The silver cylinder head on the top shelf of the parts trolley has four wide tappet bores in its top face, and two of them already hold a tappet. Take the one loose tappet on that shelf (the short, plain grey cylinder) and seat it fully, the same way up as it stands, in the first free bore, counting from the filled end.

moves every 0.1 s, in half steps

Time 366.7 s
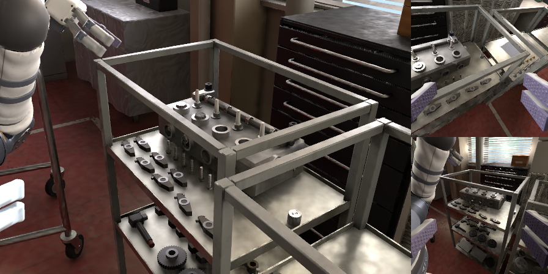C528 R437566346537524590592499462120e373586254 L452559461578562489504478403120e431534405

hold
L502502501500500503500
L503508505499500512500
L507520513496500525500e507498511
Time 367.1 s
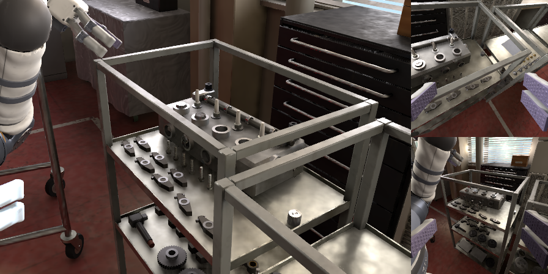C528 R436566346537524590592499462120e373586254 L453560462574566488505477403120e432534405

L513532525496500540500e506496518
L519540535501502554500e510496523
L526546545505504565500e518498529
L537546554513506571500e521498534
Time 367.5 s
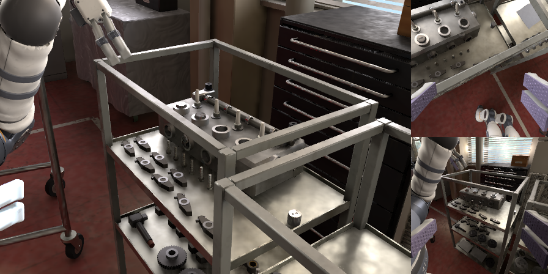C528 R436566346537524590592499462120e373586254 L457569469543589487511481403120e434533410

L552540561524510570500e523500536
L573530562536514561500e523502536
L600520558544520547500e521504534
L625510547549526531500e520504533
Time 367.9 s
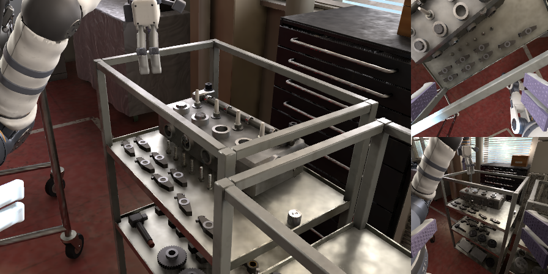C528 R436566346537524590592499462120e373586254 L473574481503600508503508400120e439534418

L646498531550530511500e517504531
L655484509546530493500e513504525
L653474490538528481500e510504523
L640464477531526473500e505500519
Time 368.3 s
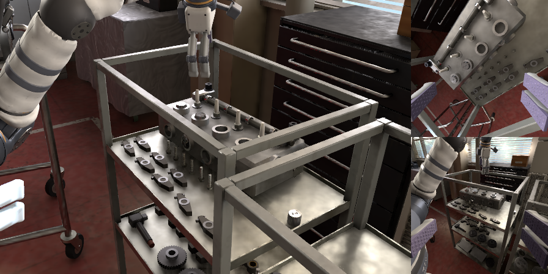C528 R437566346537524590592499462120e373586254 L499572483506594533486533407120e443535425

L613462472521522470500e502498514
L588466472514518473500e499500507
L553476481508512481500e498498503
L526488490e494496501
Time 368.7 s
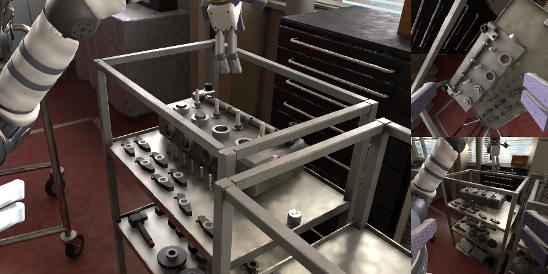C528 R437566346537524590592500462120e373586254 L517566478524588541482546413120e444536428

hold
hold
hold
hold
L519510502499498502460
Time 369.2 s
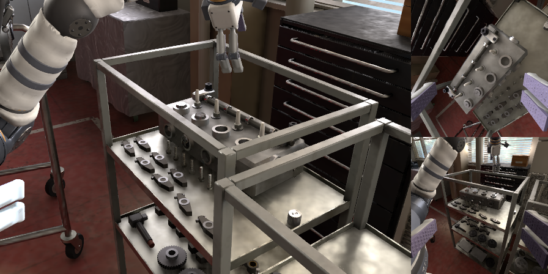C528 R437566346537524590592500462120e373586254 L518565478527587541482546413120e444535428

L537526501496498502460
L552554492493498502460
L553574478490498503500
L545588462487500500460
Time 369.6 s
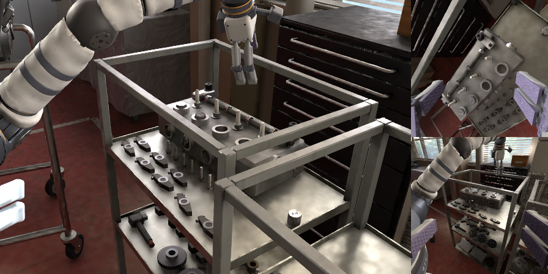C528 R436566346537524590592499462120e373586254 L527574476524589538483542411092e452542432

L535594451486502499460
L525598446485504496468
L522598443484506495500
L518596441482508494500
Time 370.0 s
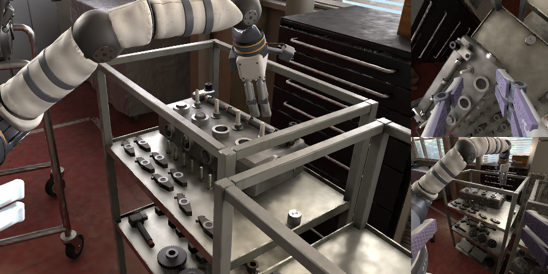C528 R437566346537524590592499462120e373586254 L532591467525592530482535408051e454546427

L520596439481510492500
L520598439479512491500
L521596440478514493500
L524596443476516492500
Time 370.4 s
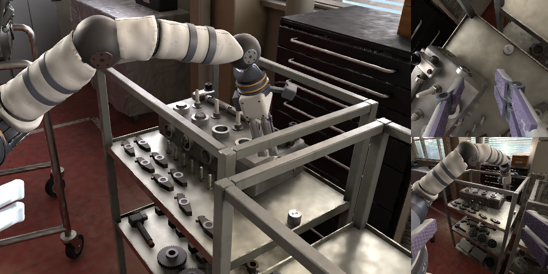C528 R436566346537524590592499462120e373586254 L537613454532594513476522405047e456548425

L530596445473518489500
L534590453470520489500
L535578461472522491500
L531558473478520493500
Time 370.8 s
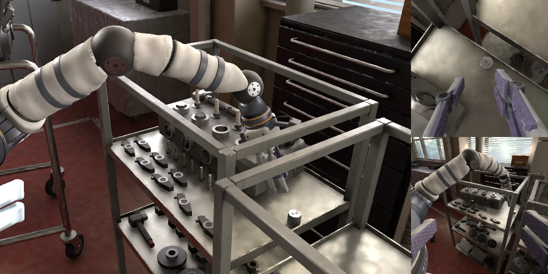C528 R437566346537524590592499462120e373586254 L543631445538592492465506407047e461554432

L525540481483516492500
L513520490
hold
L500498500498500499500
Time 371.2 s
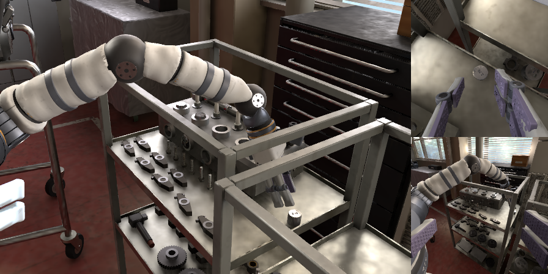C528 R437566346537524590592499462120e373586254 L547637442540590483458501409047e463558437

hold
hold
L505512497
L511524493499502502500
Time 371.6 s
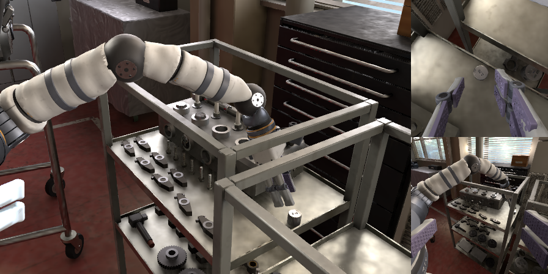C528 R436566346537524590592499462120e373586254 L547637442540590482458501409047e463559438

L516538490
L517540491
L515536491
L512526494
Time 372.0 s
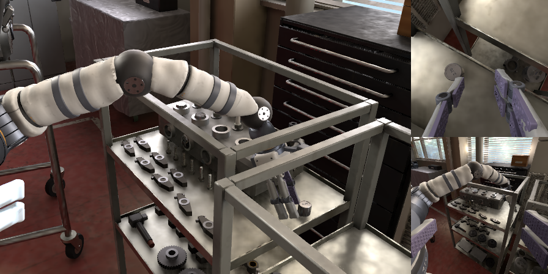C528 R437566346537524590592499462120e373586254 L550644440539590481458500409047e467566437

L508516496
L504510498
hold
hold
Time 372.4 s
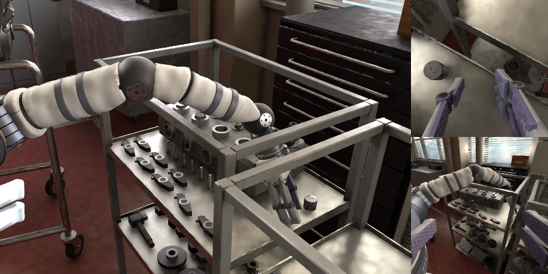C528 R437566346537524590592499462120e373586254 L551647440539590481458500409047e468569437

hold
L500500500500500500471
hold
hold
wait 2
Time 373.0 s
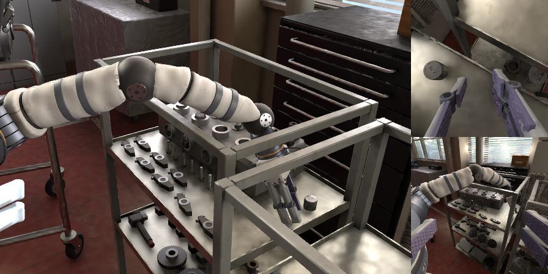C528 R437566346537524590592499462120e373586254 L551647440539590481458500409040e468569437

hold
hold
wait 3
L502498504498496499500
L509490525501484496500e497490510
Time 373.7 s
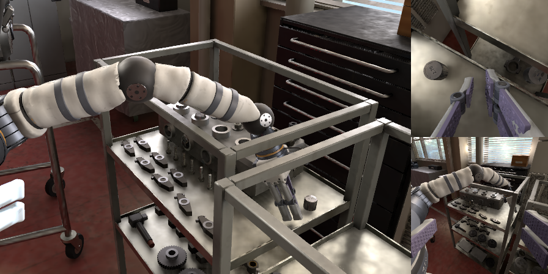C528 R437566346537524590592499462120e373586254 L551647440539590481458499409018e468569437

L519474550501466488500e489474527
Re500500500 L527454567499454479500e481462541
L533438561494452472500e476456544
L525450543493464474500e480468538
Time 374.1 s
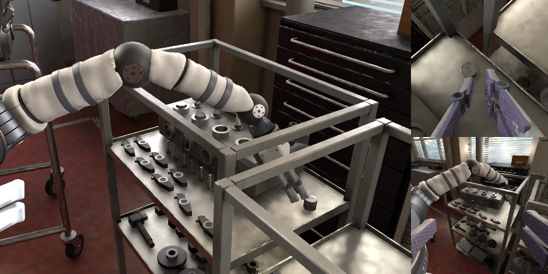C528 R437567346537524590592500462120e373586254 L556640451553585493484502401018e465563444

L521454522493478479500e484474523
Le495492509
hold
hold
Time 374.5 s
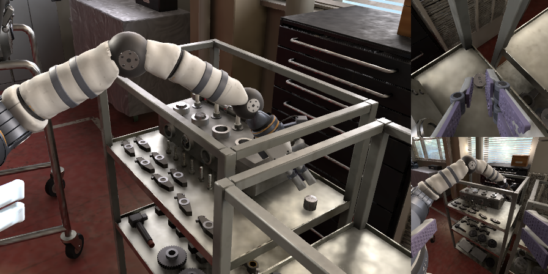C528 R437566346537524590592500462120e373587254 L558634454561579496494500400018e463560447

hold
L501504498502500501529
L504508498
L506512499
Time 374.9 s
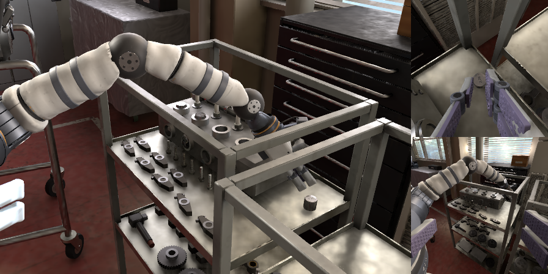C528 R437566346537524590592499462120e373587254 L559635454560580497494500400018e463560447

L506512499
L506516499
L507518498
L508520499
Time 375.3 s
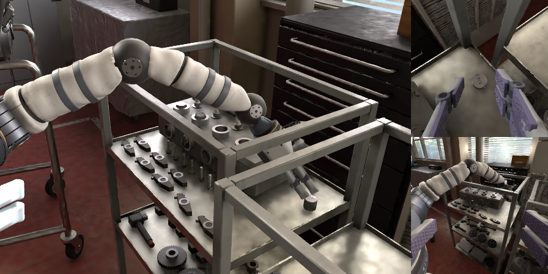C528 R437566346537524590592499462120e373587254 L560638453560580497494500400047e464563447

L507520501
L509520502
L510522500
L508522499
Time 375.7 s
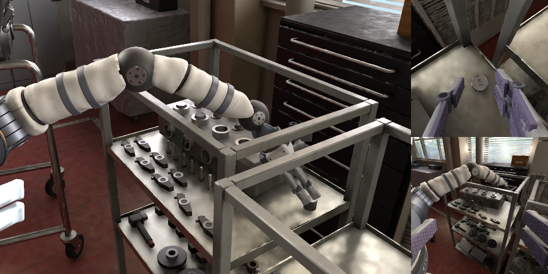C528 R436566346537524590592499462120e373587254 L561641454560580497494500400047e466567446

L508520499
L506514499
L506512499
L506508499
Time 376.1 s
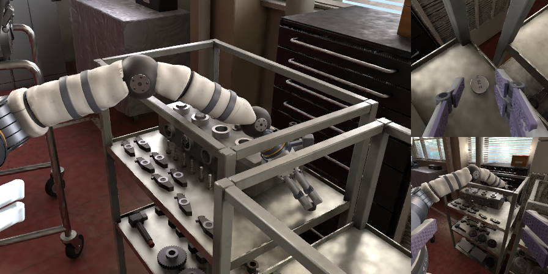C528 R437566346537524590592499462120e373587254 L563645453560580497494500400047e467571446

L503508500
hold
L500502500
hold
L500500500500500500471
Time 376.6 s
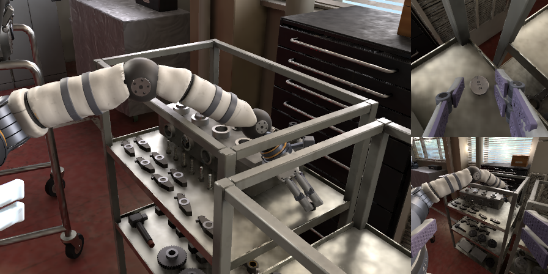C528 R436566346537524590592499462120e373587254 L563646453561580497494500400047e468572446

L500500500
hold
hold
hold
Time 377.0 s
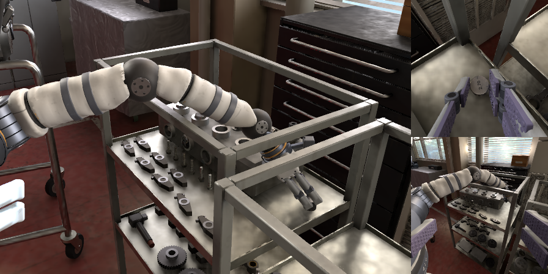C528 R437566346537524590592499462120e373587254 L563646453561580497494500400030e468572446

hold
hold
hold
L496478499500492497500
L487456500499486494500
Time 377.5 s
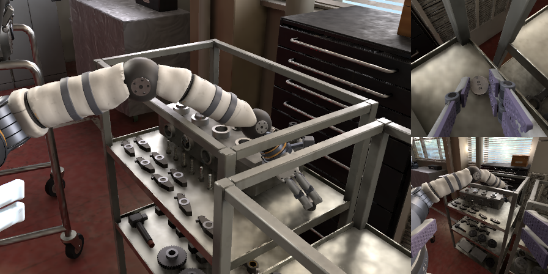C528 R437566346537524590592500462120e373587254 L563645453561579498496500400029e467571446

L469430501499478494500e472418455
L449420506501474496500e461406439
L435412518500470497500e450404431
L427418532500468500500e447420431
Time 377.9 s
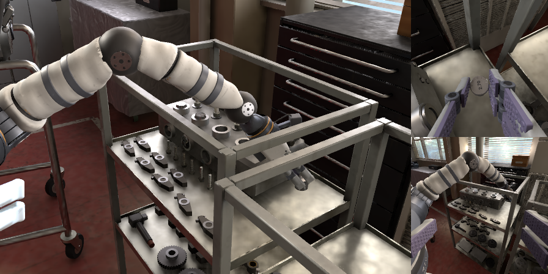C528 R437566346537524590592500462120e373586254 L554630454564576508512500401029e460553436

L426420549500468503500e449436432
L428428560501468506500e458458434
L433434572501468506500e470476438
L436444582501468506500e485494445
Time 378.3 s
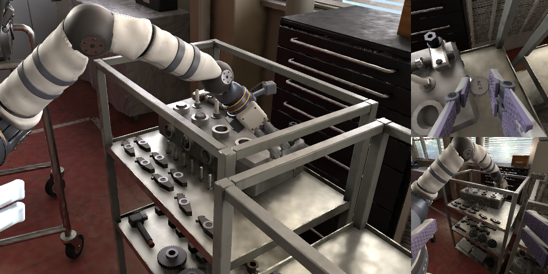C528 R437567346537524590592500462120e373587254 L540615466560577521533499406029e451542425

L439454587498466506500e498506458
L436468592498466506500e504510475
L430480593498466506500e507512485
L424492588498466506500e506510492
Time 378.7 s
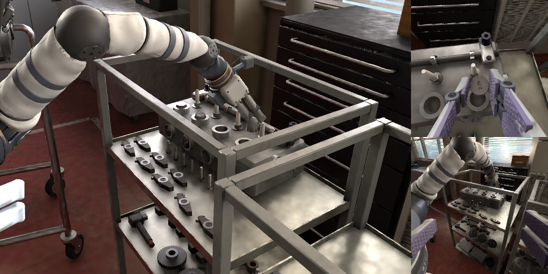C528 R437566346537524590592500462120e373586254 L527608483552579532553499415029e450542420

L421504578499466504500e509514489
L423514566502466501500e506510489
L443520547503472500500e507512488
L465520526503478500500e509512489
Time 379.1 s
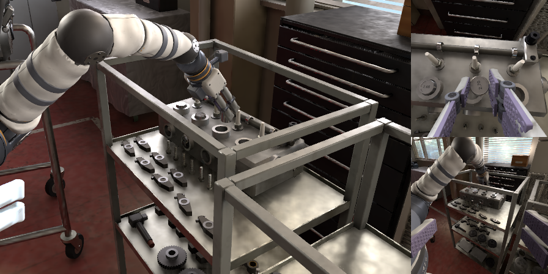C528 R436566346537524590592499462120e373586254 L512610497544580542570499429029e451544419

L486514512e507512491
L495506503502496501500e504506495
hold
hold
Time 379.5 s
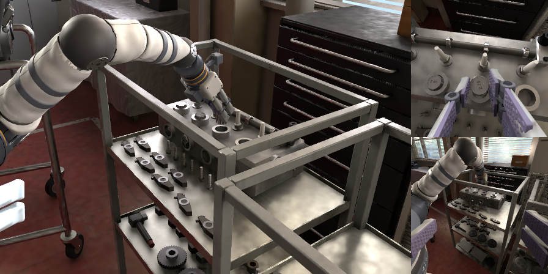C528 R437566346537524590592500462120e373586254 L510611498541579545574500433029e452545418

hold
hold
L500508497
L500514497
L500518497
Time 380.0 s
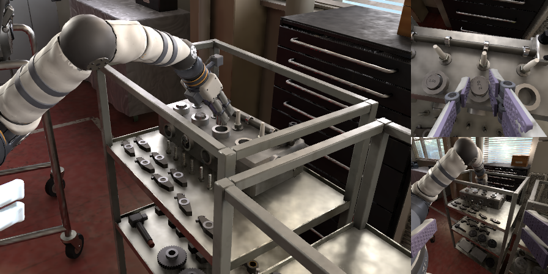C528 R437566346537524590592499462120e373586254 L510613498541579545574500433029e452545418

L500514500
L500512500
L500510500
L500508500
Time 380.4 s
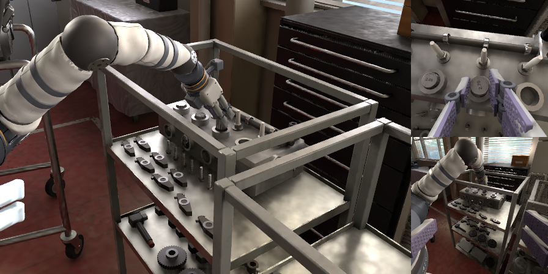C528 R437566346537524590592499462120e373586254 L510615498541579545574500433029e453546418

hold
L500502500
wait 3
L497502500
L497504500
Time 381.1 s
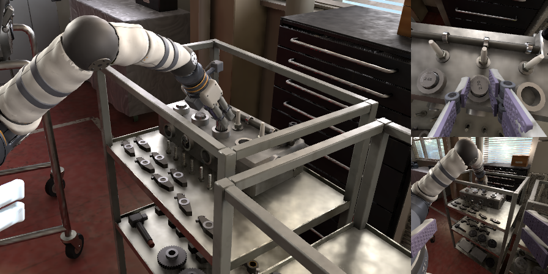C528 R437566346537524590592499462120e373586254 L510616498541579545574500433029e453546419

L500506500
L500508500
L500510500
L500510500
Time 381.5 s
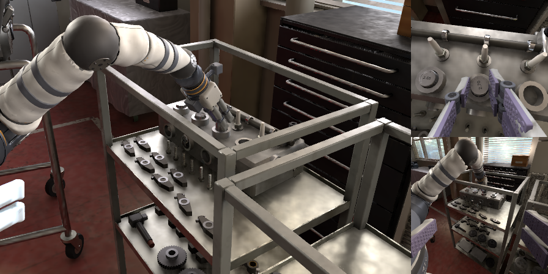C528 R437566346537524590592499462120e373586254 L510618498541579545574500433029e453546419

L501508498
L500508500
L500506500
hold
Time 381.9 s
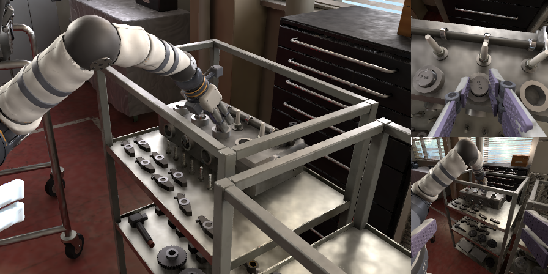C528 R436566346537524590592499462120e373586254 L510619498541579545574500433029e453546420

hold
L500502500500500500516
hold
hold
hold
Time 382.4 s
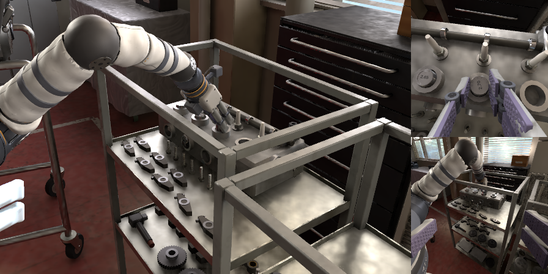C528 R436566346537524590592499462120e373586254 L510619498541579545574499433032e453546420

hold
hold
L500498500
L497484498
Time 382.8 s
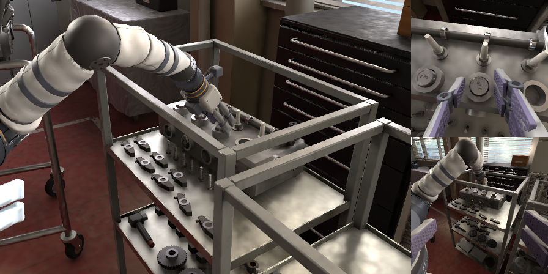C528 R437566346537524590592499462120e373586254 L510619498541579545574500433045e453546420

L493466492
L487444487
L485432483
L485424483
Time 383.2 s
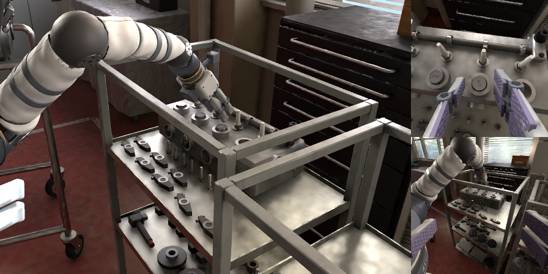C528 R437566346537524590592499462120e373586254 L508610495542579545574499433045e449543415

L485426483
L487436487
L490452490e492502481
L497474495
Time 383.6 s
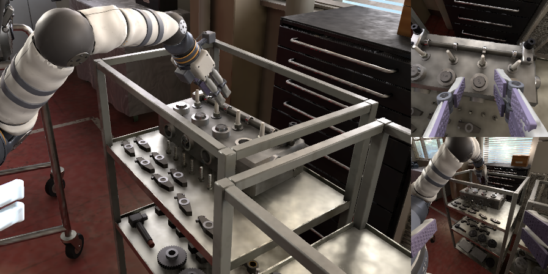C528 R436566346537524590592500462120e373586254 L505596492542579545574499433045e445542410

L498492499
hold
hold
hold
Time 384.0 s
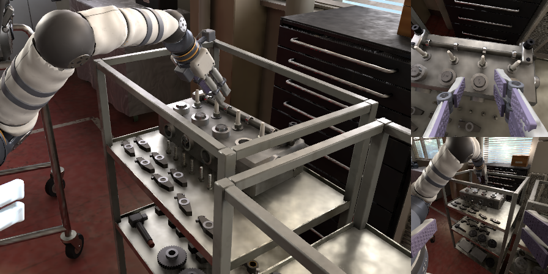C528 R436566346537524590592499462120e373586254 L505596492541579545574500433045e446542410

hold
hold
hold
hold
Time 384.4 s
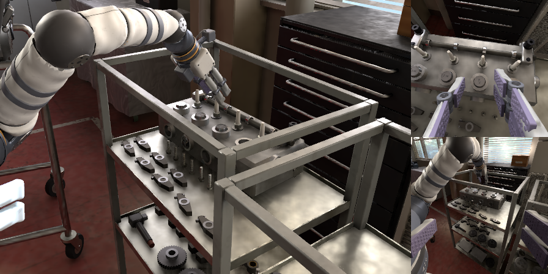C528 R437566346537524590592499462120e373586254 L505596492541579545574500433045e446542410

hold
